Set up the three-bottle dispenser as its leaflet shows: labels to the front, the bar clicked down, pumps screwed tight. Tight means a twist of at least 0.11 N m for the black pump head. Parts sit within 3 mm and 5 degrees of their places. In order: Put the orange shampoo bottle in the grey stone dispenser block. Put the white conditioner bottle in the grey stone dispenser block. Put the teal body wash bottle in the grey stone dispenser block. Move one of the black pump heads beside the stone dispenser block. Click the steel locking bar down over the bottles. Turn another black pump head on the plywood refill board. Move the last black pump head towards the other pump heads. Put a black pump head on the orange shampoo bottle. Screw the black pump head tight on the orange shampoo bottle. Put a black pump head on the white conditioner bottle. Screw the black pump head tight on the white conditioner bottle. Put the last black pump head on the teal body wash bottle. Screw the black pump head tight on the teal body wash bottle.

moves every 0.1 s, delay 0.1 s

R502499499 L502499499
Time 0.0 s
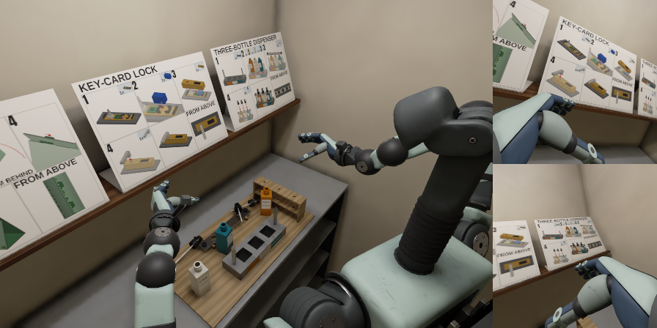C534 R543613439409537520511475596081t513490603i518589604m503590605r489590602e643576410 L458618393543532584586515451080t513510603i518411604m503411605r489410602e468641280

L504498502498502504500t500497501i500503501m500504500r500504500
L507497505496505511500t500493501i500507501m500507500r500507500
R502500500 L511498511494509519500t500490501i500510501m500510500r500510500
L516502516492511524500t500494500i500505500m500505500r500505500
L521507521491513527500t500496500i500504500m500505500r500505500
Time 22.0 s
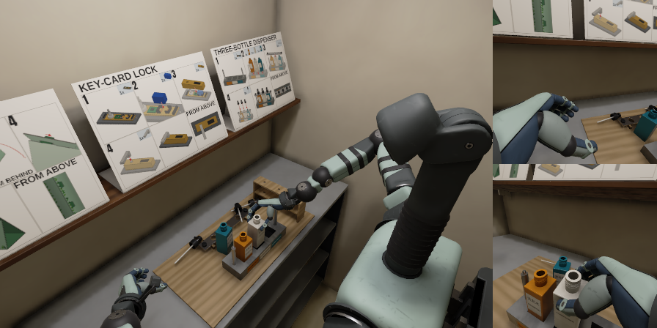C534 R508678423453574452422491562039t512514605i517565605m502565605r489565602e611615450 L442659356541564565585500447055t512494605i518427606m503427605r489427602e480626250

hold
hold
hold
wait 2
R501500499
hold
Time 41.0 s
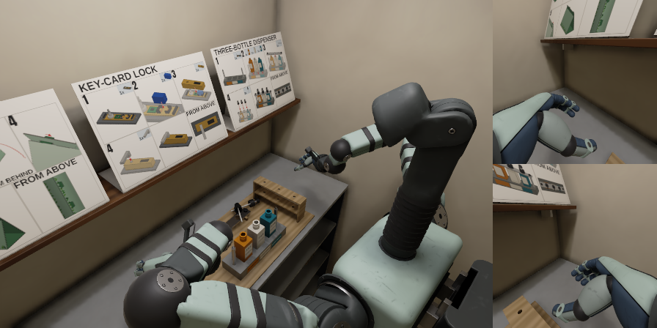C534 R560660488433565537548500588055t513506604i517573606m504573606r490573603e633596446 L441659380465564568589501546052t512493605i520428605m505429605r491466555e471595311

R500497495 B508490467
B503496485
hold
hold
hold
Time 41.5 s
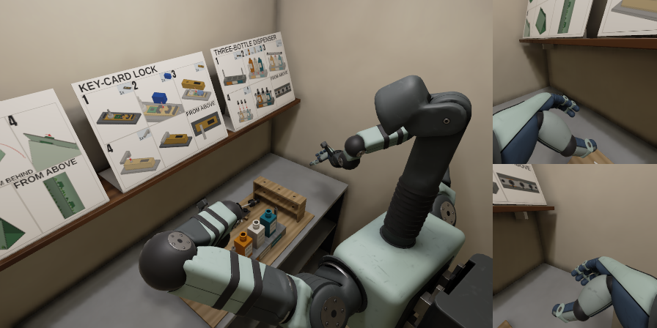C534 R570659491435565541553500585055t513506604i517573606m504573606r490573603e640596446 L445659390469564570591500540052t512493605i520428605m505429605r491466555e470595321

hold
hold
hold
R500499498
hold
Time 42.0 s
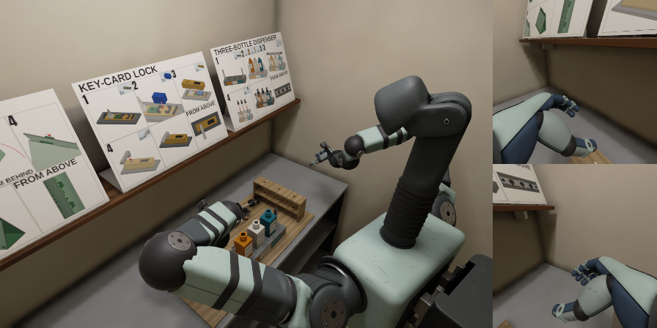C534 R570659492435565541553500585055t513506604i517573606m504573606r490573603e640596447 L445659391469564570591500540052t512493605i520428605m505429605r491466555e470595321

hold
L508496511498502496500e508488508
L515495523497503493500e516476518
L522499534496504492500e523472533
L526506541495504491500e523478542
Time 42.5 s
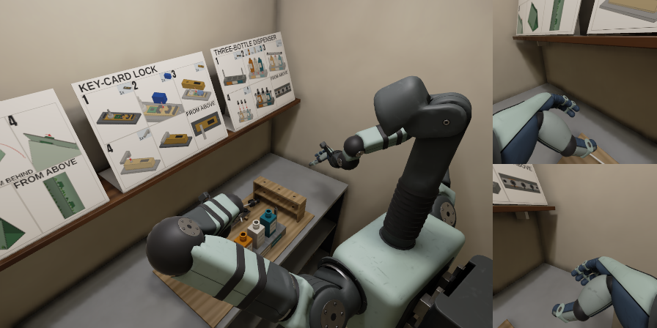C534 R570659492436565541553500585055t513506604i517573606m504573606r490573603e639596447 L450659400477569569593494537052t512493605i520428605m505429605r491466555e476587329

L527511543495504491500
L527514542496504491500
L526516541497503492500
L526517541497503492500
L526517541497503492500
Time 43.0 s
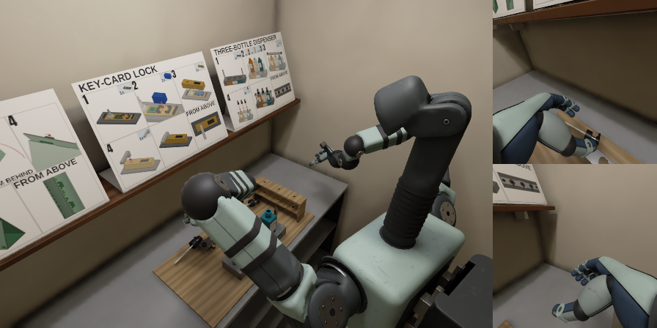C534 R570659492436565541553500585055t513506604i517573606m504573606r490573603e639596447 L464667424493577564593481532052t512493605i520428605m505429605r491466555e484586353

L526518540496503493500
L525520539496503493500
L525521540497503492500
L524522539497503492500
L523523538497503493500
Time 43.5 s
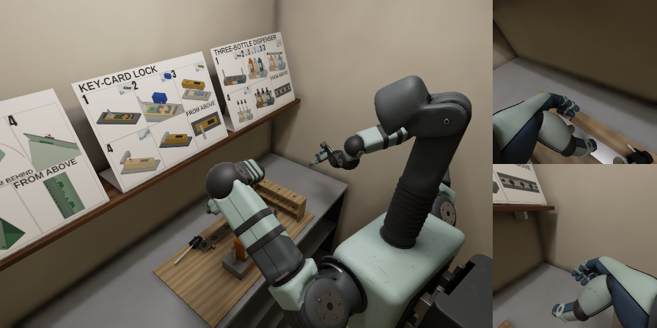C534 R570659492435565541553500585055t513506604i517573606m504573606r490573603e639596447 L478679447508581558591470529052t512493605i520428605m505429605r491466555e492596373

L522525537496503493500
L521527535496503492500
L517525528497503493500
L511521519498502495500
L505512509499501497500
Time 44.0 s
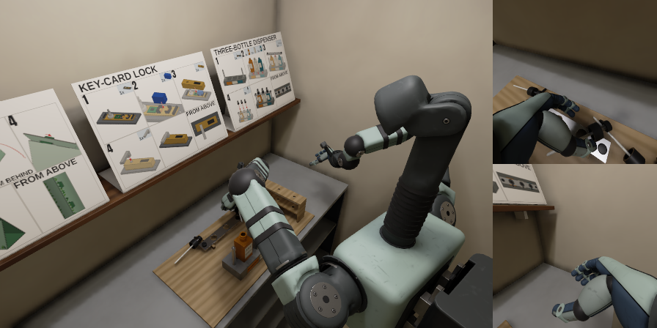C534 R570660492435565541553500585055t513506604i517573606m504573606r490573603e639596447 L489693465521583552588460527052t512493605i520428605m505429605r491466555e502611387

hold
hold
hold
hold
hold
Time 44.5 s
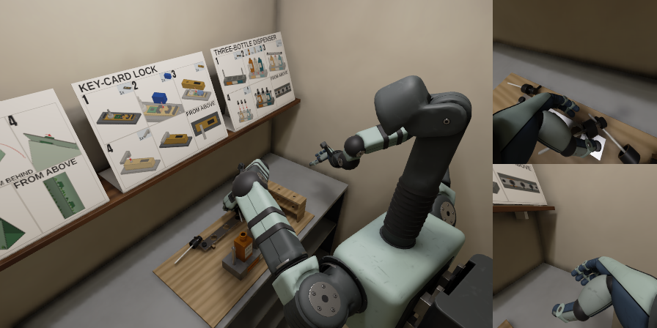C534 R570659492435565541553500585055t513506604i517573606m504573606r490573603e639596447 L489694465523583552587459527052t512493605i520428605m505429605r491466555e503613388

hold
L499499498
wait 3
L501510501
L503521503t500499500i500502500m500502500
L504524504t500495500i500505500m500505500
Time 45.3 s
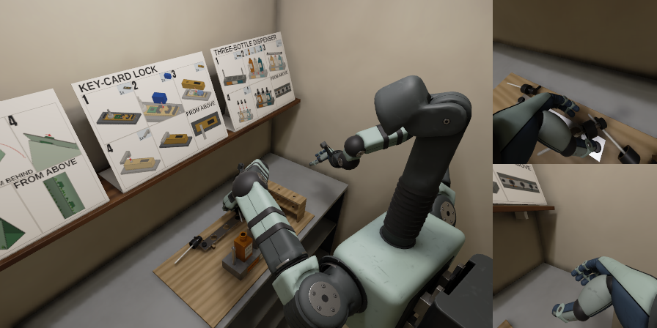C534 R570659492435565541553500585055t513506604i517573606m504573606r490573603e639596447 L489697466523583551587459527052t512493605i520428605m505429605r491466555e504616389

L503520504m500505500
L501512501t500495500i500505500m500505500
Lt500496500i500505500m500505500
L500499498t500496500i500505500m500505500
Lt500496500i500505500m500505500
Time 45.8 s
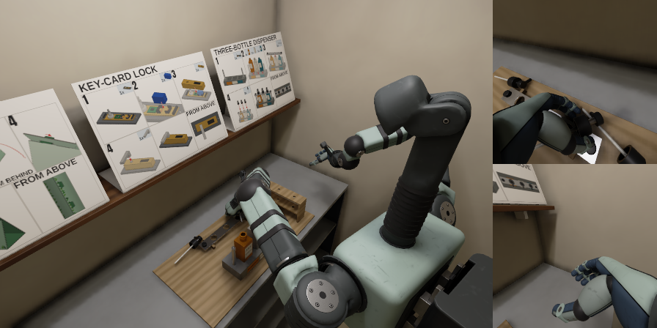C534 R570660492435565541553500585055t513506604i517573606m504573606r490573603e639596447 L490704468523583552587459527038t513487605i520436605m505436605r491466555e505621391

L500499499t500496500i500505500m500505500
Lt500496500i500505500m500505500
Lt500495500i500505500m500505500
Lt500499500i500501500m500501500
Lt501492498i499504499m500503498
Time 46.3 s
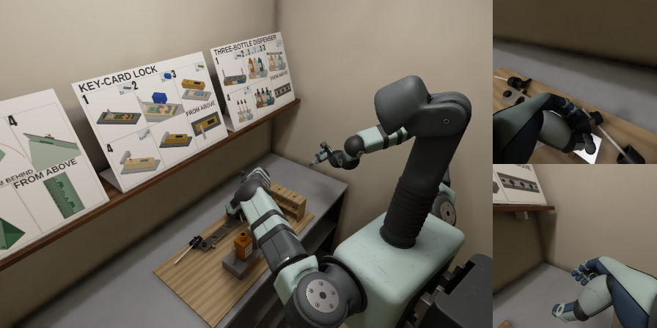C534 R570660492435565541553500585055t513506604i517573606m504573606r490573603e639596447 L490704468522583552587460527029t513484605i520442606m505442606r491466555e506621391

Lt501484496i499507498m500507497r500500497
Lt502479494i499510497m500509496
Lm500509497
L500496499t502480495i499511497m500510496r500500498
L499489499r500500498
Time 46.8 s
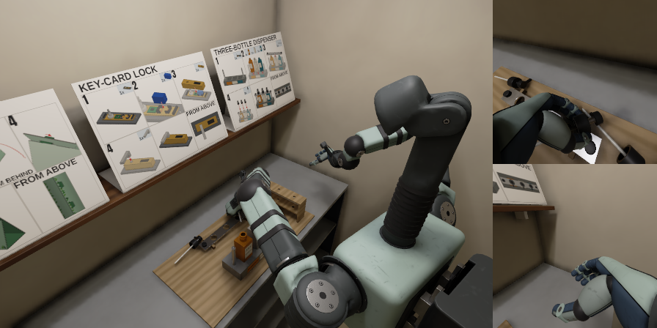C534 R570660492435565541553500585055t513506604i517573606m504573606r490573603e639596447 L490704468522583552587459527026t513481604i520442605m505443605r491466552e506621391

L498478499r500500498
L497468496
L496460488m499510497r500499498
L495456476
L492456466499504499500
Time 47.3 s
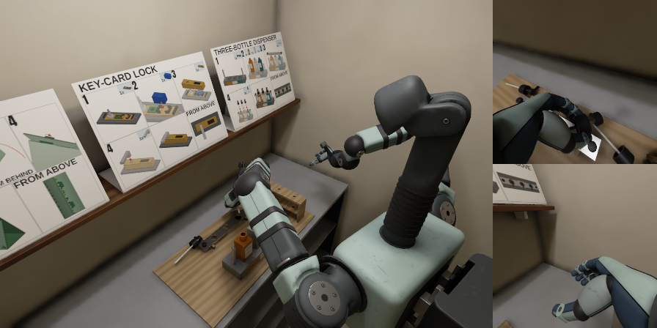C534 R570660492435565541553500585055t513506604i517573606m504573606r490573603e639596447 L489689465522583552587460527026t513481604i520443605m505443605r491465549e502607385

L489460459498512498500r500499498
L488467457497520496500
L488474458497527494500e463480452
L488480461497531494500e466489453
L489484463498533494500
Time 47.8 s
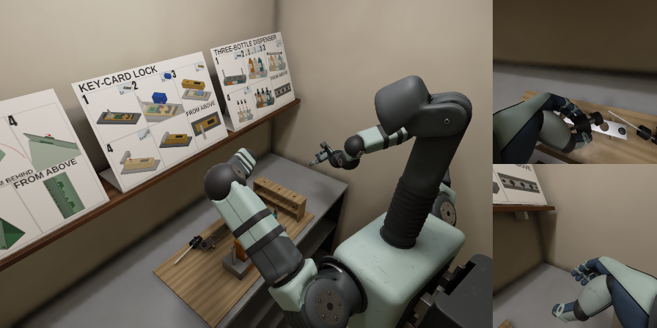C534 R570659492435565541553500585055t513506604i517573606m504573606r490573603e639596447 L484671443543582538589454499026t513482604i520443605m505443605r491464547e484592360

L490488465500533494500
L491491467502533495500
L491494468503533495500
L492496469504532495500
L492498471506532495500
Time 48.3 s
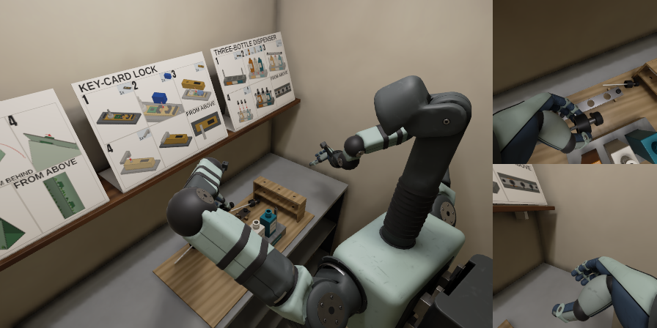C534 R570659492435565541553500585055t513506604i517573606m504573606r490573603e640596447 L480665424564576505567447448026t513482604i520443605m505443605r491464547e474592340

L493501472507532495500
L493504472509531495500
L494507472511531495500
L494510473512530495500
L495513474513529494500
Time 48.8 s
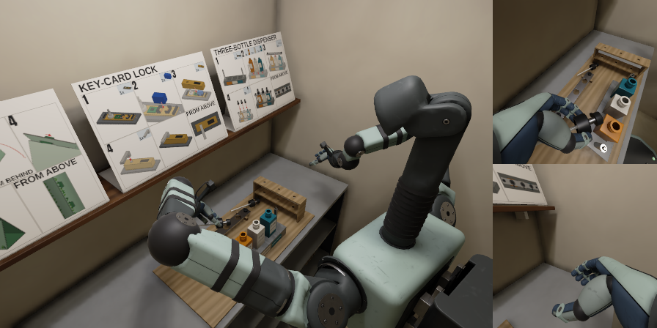C534 R570659492435565541553500585055t513506604i517573606m504573606r490573603e639596447 L477667408566572478519455413026t513482604i520443605m505443605r491464547e469598331

L496517476514529494500
L495522477515528493500
L496528477516527493500
L496535478518526492500
L497543481518524492500
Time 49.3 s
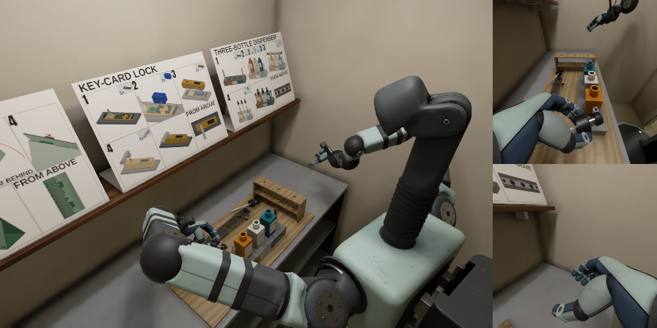C534 R570659492435565541553500585055t513506604i517573606m504573606r490573603e639596447 L474680395559573465466484408026t513482604i520443605m505443605r491464547e464609332

L497550485517521492500
L498550489515518493500
L500544492511513495500
L501533495506507497500
L501520497503502499500
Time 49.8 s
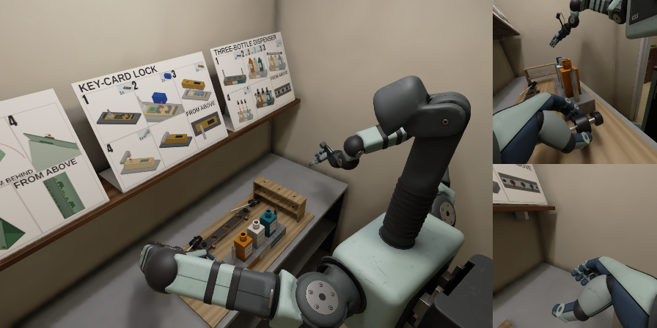C534 R569659492436565541553500585055t513506604i517573606m504573606r490573603e639596447 L472705389557574465437513424026t513482604i520443605m505443605r491464547e461630340

L501510498
hold
hold
hold
hold
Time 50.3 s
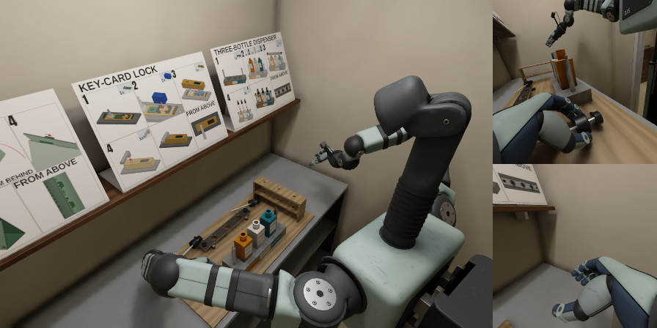C534 R570659492435565541553500585055t513506604i517573606m504573606r490573603e639596447 L472709389557575466436515424026t513482604i520443605m505443605r491464547e461632340

hold
L502500500
L503500500
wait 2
L501499499t501484496i499508498m500507497
Lt500495499i499503499m500502499
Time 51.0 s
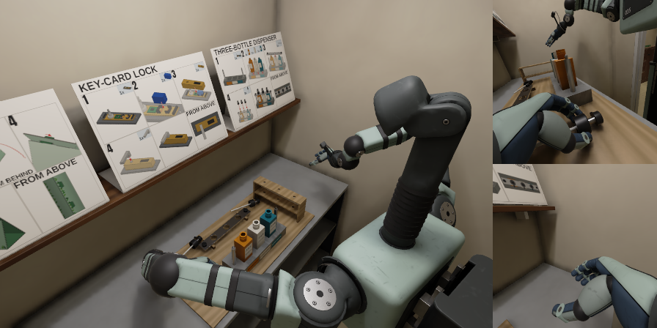C534 R570659492435565541553500585055t513506604i517573606m504573606r490573603e639596447 L473709389557575466436515424026t513482604i520443605m505443605r491464547e461632341

Lt500501500i500499500m500499500
L501499500
Li500499500m500499500
R499499498500499499500 L501497500t501500500i500499500m500499500
R491497495499494495500 L499491501t500502500i500497500m500497500
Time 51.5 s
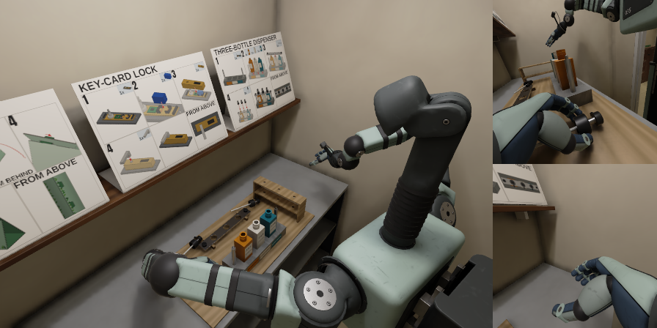C534 R570659492436565541553500585055t513506604i517573606m504573606r490573603e639595447 L473709389557575466436515424030t513484604i520441605m505441605r491464547e461632341

R480496491498488490500 L496483502499499501500t500506500i500493500m500492500r500501502
R466501485497483486500 L494474503495493504500t500508500i500491500m500490500r500501504
R455508479497481484500 L493468503491485507500t500505500m500493500r500502505
R450514477498481485500 L492469501489477510500t500502500r500501505
R450517477499482486500 L492472499487473511500r500500504e503465470
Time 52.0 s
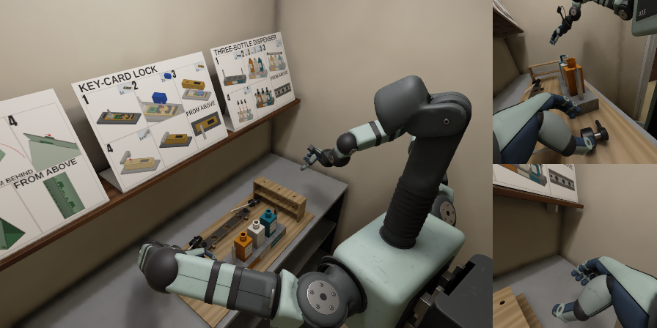C534 R553662484444580521528494596055t513506604i517573606m504573606r490573603e624591446 L470697391557576468449502414047t513491604i520432605m505431605r492466552e462618334

R452518477499482488500 L492474499487471511500r500500503e504472468
R453519477499482489500 L492474499488470510500
R453520478500483490500e457511501 L491474499490470509500
R453521478500483491500 L491475499492469508500
R454522479500482491500 L491475499493468507500
